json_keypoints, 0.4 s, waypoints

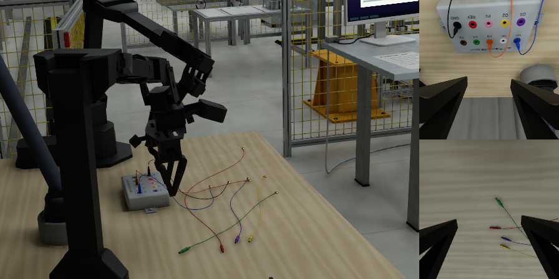R 205 -151 947, 6 -4 -100, -4 100 -4, 66. L 189 150 938, -62 1 -78, -5 -100 3, 45. Camera 100 -1306 1407, 14 94 -31, 99 -17 -4
{"right": {"points": [197.1, -145.6, 1066.7, 206.3, -193.5, 948.9, 203.3, -107.7, 945.1]}, "left": {"points": [263.5, 149.1, 1032.0, 187.3, 117.9, 938.9, 190.5, 182.5, 937.1]}}

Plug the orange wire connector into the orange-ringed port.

{"done": true}
